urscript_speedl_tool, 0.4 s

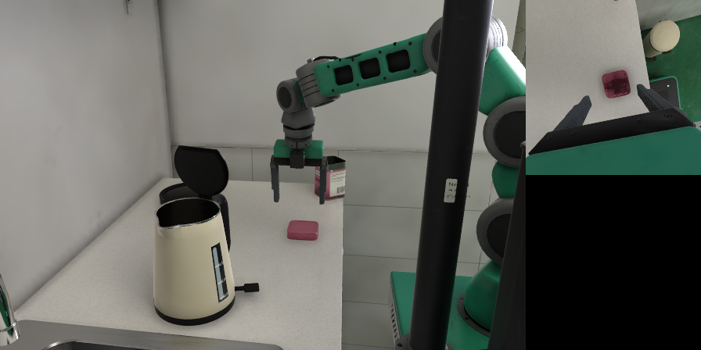R 80 424 1023, 3 99 14, 98 0 -17, 100. Camera 528, -1 34 94, 100 2 0

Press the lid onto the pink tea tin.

speedl(in_tool([-0.015, 0.013, 0.047, 0.00, 0.18, -0.01]), a=5)
rq_move(23)
